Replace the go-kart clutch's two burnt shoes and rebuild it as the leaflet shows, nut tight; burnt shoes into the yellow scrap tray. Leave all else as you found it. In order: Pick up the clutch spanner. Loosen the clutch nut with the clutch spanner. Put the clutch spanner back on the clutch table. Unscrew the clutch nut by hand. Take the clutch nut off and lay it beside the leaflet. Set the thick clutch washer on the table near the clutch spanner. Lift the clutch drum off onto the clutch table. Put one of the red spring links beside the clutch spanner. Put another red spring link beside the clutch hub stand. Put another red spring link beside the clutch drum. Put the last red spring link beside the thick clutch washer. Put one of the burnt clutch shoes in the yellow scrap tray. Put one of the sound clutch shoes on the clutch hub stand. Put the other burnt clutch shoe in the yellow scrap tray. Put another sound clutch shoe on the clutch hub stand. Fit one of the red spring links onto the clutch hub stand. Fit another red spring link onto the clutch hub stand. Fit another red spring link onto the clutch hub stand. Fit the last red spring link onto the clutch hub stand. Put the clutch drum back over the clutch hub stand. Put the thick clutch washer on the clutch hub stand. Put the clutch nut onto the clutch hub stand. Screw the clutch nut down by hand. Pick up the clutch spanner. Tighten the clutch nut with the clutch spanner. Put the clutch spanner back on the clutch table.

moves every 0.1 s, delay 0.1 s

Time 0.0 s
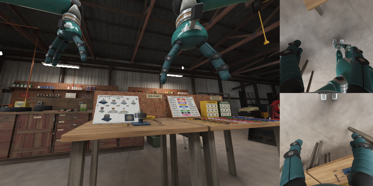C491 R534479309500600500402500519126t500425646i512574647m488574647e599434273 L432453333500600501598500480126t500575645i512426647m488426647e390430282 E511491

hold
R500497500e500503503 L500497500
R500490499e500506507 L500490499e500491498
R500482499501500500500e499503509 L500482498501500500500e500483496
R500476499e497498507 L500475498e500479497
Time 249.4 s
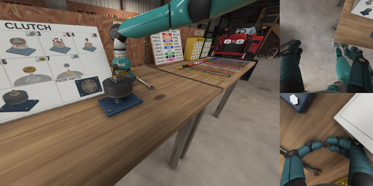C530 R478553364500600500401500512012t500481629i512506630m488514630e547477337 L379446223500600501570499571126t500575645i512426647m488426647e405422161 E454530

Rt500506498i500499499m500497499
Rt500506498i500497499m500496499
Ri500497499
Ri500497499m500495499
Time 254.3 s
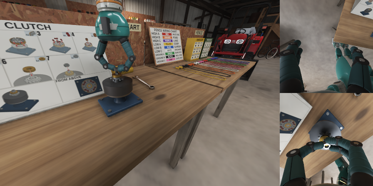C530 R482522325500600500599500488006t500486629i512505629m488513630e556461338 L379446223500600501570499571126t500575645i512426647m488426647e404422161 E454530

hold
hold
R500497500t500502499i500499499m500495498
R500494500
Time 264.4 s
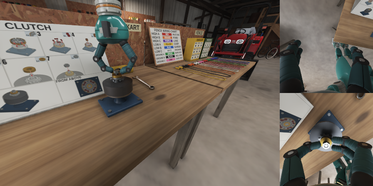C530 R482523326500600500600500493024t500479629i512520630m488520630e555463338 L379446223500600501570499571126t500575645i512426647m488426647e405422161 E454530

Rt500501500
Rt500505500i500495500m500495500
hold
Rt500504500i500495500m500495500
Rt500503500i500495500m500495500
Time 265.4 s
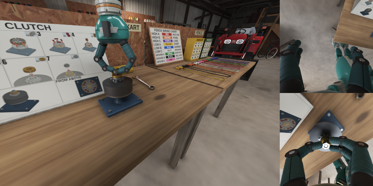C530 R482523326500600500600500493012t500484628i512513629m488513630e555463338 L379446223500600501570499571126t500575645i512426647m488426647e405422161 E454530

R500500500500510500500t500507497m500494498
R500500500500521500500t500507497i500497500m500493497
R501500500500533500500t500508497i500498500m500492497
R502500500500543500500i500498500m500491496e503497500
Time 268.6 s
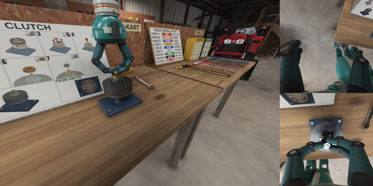C530 R480523326500600500583500555008t500486629i512508629m488514631e554460338 L379445223500600501570499571126t500575645i512426647m488426647e404422161 E454530

hold
Rt500501499m500497499
R499500500500498500500t500499500m500500501
R499500500500494500500t500498500i500502500m500502500
R499501500500487500500t500497500i500503500m500503500e498497500
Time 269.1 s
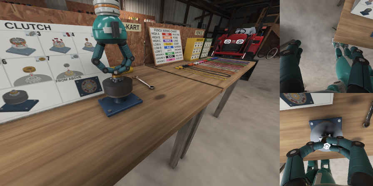C530 R480523326500600500582500557009t500485629i512508629m488515632e554460338 L379445223500600501570499571126t500575645i512426647m488426647e404422161 E454530

R499501499500476500500t500496500i500505500m500504499
R499500499500465500500t500495500i500509500m500506499
R499499498500455500500i500508501m500503499
R499500497500448499500i500506501
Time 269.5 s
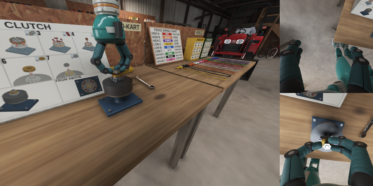C530 R480523325500600500551500586020t500480629i512515629m488520631e554460338 L379445223500600501570499571126t500575645i512426647m488426647e404422161 E454530

R500500497500446499500
R500500498500445500500i500502501e500499499
R501501498500445500500
R501500498499444500500
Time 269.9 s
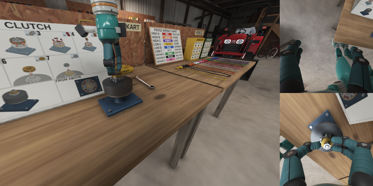C530 R480523324500600501471499596024t500479629i512519630m488520630e553460338 L379445223500600501570499571126t500575645i512426647m488426647e405422161 E454530

R502501497499444499500
R502500498500445500500
R502500499500445500500e503498500
R503500499500445500500
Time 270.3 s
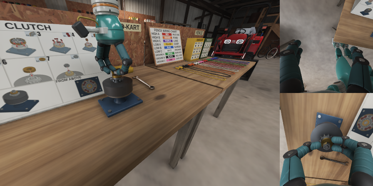C530 R481524323500600500410500543024t500479629i512520631m488520630e554461338 L379446223500600501570499571126t500575645i512426647m488426647e405422161 E454530

R503500500499445500500
R503500501499445499500
R502500501500445500500
R502500501500445500500e502498500
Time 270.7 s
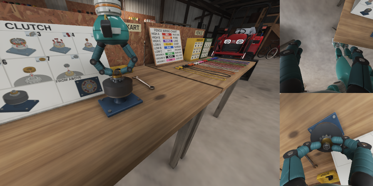C530 R482524323500600500408500461024t500479629i512520631m488520630e556462338 L379446223500600501570499571126t500575645i512426647m488426647e405422161 E454530

R502500502500445500500
R501500502500444500500
R501500503500445499500
R501500503500444499500
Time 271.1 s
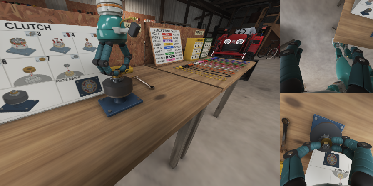C530 R483524324500600500467500405024t500479629i512520631m488520630e556462338 L379446223500600501570499571126t500575645i512426647m488426647e405422161 E454530

R500500503500444500500e500499500
R499500503500445500500
R499500502500445500500
R498500502499446500500
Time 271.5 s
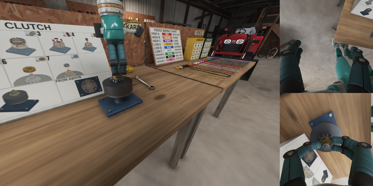C530 R482523325500600500548500412024t500479629i512520631m488520630e556462338 L379445223500600501570499571126t500575645i512426647m488426647e404422161 E454530

R498500502500456499500
R499500501500469500500
R499500500500483500500
hold
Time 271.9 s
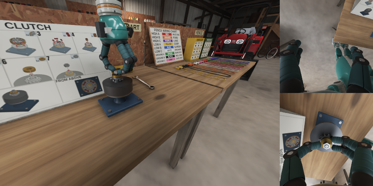C530 R482523326500600500589500454024t500479629i512520631m488520630e556463338 L379445223500600501570499571126t500575645i512426647m488426647e405422161 E454530

R500500500500499500500
hold
hold
Rt500504501i500496500m500496501
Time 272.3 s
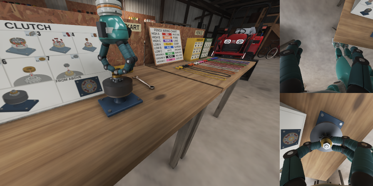C530 R482523326500600500590500456024t500479629i512520631m488520630e556463338 L379445223500600501570499571126t500575645i512426647m488426647e405422161 E454530

Rt500505501i500495500
Rt500505500i500495500m500495500
Rt500504500i500495500m500495500
Rt500503500i500496500m500495500
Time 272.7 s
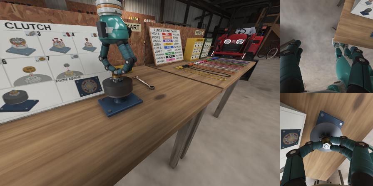C530 R482523326500600500590500456013t500484630i512514631m488515631e556463338 L379445223500600501570499571126t500575645i512426647m488426647e404422161 E454530

Rt500498500i500500499m500499500
Rt500501498i500498499m500498498
Rt500505496i500496498m500495497
R500500500500501500500t500508495i500494497m500493496
R500500500500507500500t500506496
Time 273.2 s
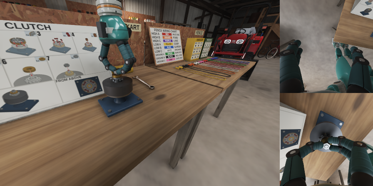C530 R482524326500600500589500455009t500485628i512509629m488514630e556463338 L379445223500600501570499571126t500575645i512426647m488426647e405422161 E454530

R501500500500515500500t500508496i500496498m500491496e501496500
R501500499500526500500
R502500499500537500500t500507497i500498500
R502500498500547500500
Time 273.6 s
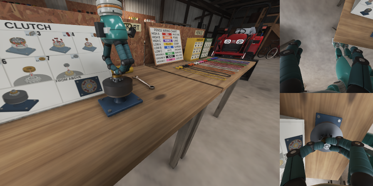C530 R482523326500600500567500425006t500486629i512506627m488514631e556462338 L379445223500600501570499571126t500575645i512426647m488426647e404422161 E454530

R502500497500553500500t500506497i500500501m500492497
R501500497500555500500t500505498i500501501m500493497e501497500
R501501496500555500500t500504498
R500501496501555500500i500502501m500494497
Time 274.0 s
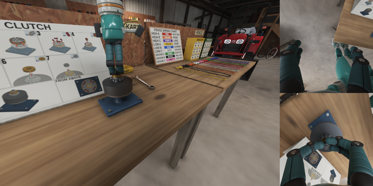C530 R483523324500600500491500400006t500486629i512506628m488513631e556461338 L379445223500600501570499571126t500575645i512426647m488426647e404422161 E454530

R499500497500555500500t500503499m500495498
R498500497500554500500i500502501
R498500497500555500500e498497499
R498500498501555500500
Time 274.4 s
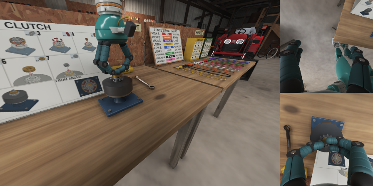C530 R482524323500600500421500439008t500485629i512508629m488513631e555462338 L379445223500600501570500571126t500575645i512426647m488426647e405422161 E454530

R497501498501556500500
R497501499500555501500
R497500500500555501500e498498500
R497500500500555500500
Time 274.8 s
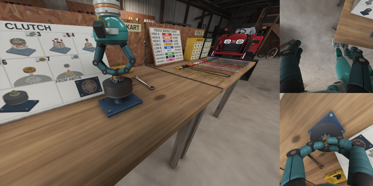C530 R481524323500600500402500518008t500485629i512508629m488513631e554461338 L379446223500600501570500571126t500575645i512426647m488426647e405422161 E454530

R497500500500555500500
R497500501501556500500
R498500502501555500500e498498500
R498500502501555501500
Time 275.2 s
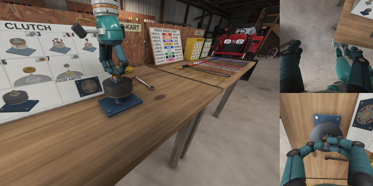C530 R480524324500600500448500585008t500486629i512508629m488513631e553461338 L379446223500600501570500571126t500575645i512426647m488426647e405422161 E454530

R498500502500555501500
R499500503500555501500
R500501503500556500500e500497500
R500501503501555500500
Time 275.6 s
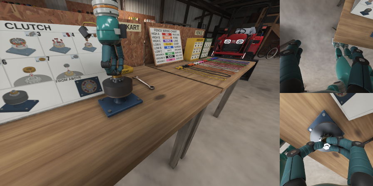C530 R480524325500600500528500596008t500486629i512508629m488514631e553461338 L379446223500600501570499571126t500575645i512426647m488426647e404422161 E454530

R501500502501553500500
R501500502500543500500
R501500502500532500500
R500500501500517500500
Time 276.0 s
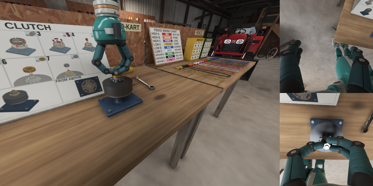C530 R480524326500600500581500559008t500486629i512508629m488514631e554460338 L379445223500600501570499571126t500575645i512426647m488426647e404422161 E454530

hold
hold
Rt500502499m500496498
R500500500500499500500t500501500m500499500
R499500500500494500500t500499500i500501500m500501500
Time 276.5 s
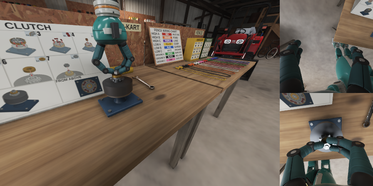C530 R480524326500600500584500555008t500486629i512508629m488514631e554460338 L379445223500600501570499571126t500575645i512426647m488426647e404422161 E454530

R499501500500487500500t500498500i500502500m500502500
R499501499500476500500t500496500i500504500m500503500e499498500
R499500499500465500500t500495500i500505500m500504500
R499500498500455500500t500495500i500509501m500506499
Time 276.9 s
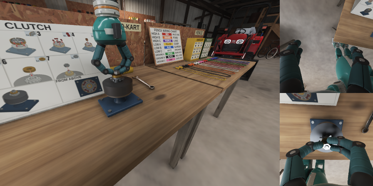C530 R480524325500600500565500576014t500483630i512511629m488517631e554460338 L379445223500600501570499571126t500575645i512426647m488426647e404422161 E454530

R499501497500448499500i500508501m500503499
R500500497500445499500i500506501
R500500498499444500500e500499500
R500500498499445500500
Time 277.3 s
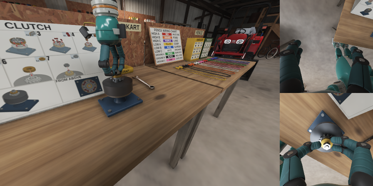C530 R480524324500600500493500600024t500479629i512519630m488520631e553461338 L379445223500600501570499571126t500575645i512426647m488426647e404422161 E454530

R501500497500445500500
R502500497500445500500
R502500499500445500500
R502500499500445500500e502498500
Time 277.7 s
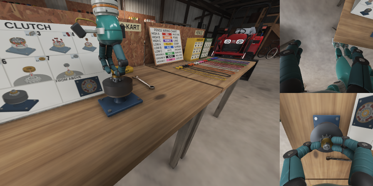C530 R480524323500600500421500561024t500479630i512520630m488520631e554461338 L379445223500600501570499571126t500575645i512426647m488426647e404422161 E454530

R503500499500445499500
R503500500500445499500
R503500501499445500500
R503500501499445500500
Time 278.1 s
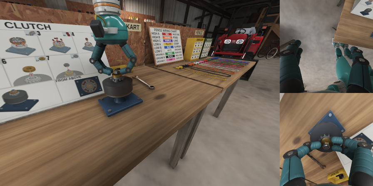C530 R481524323500600500402500482024t500479630i512520630m488520631e555461338 L379445223500600501570499571126t500575645i512426647m488426647e404422161 E454530

R502500501500444500500e502499499
R502500502500444500500
R501500502500444500500
R501502502500445499500
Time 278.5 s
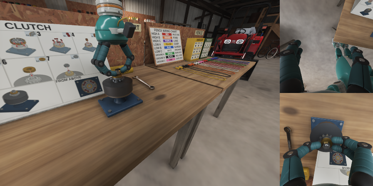C530 R482524324499600500447499415024t500479630i512520630m488520631e556462338 L379446223500600501570499571126t500575645i512426647m488426647e405422161 E454530

R500500503500444499500
R500499503500445500500e500498500
R500500502500445500500
R499500502500445500500
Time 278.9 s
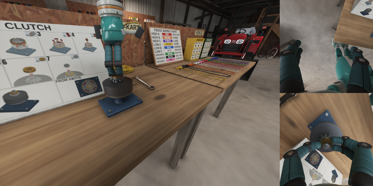C530 R483524325500600500528500404024t500479630i512520630m488520631e556462338 L379446223500600501570499571126t500575645i512426647m488426647e405422161 E454530

R498500503500446500500
R498500502500456499500
R499500501500469499500
R499500500500483500500
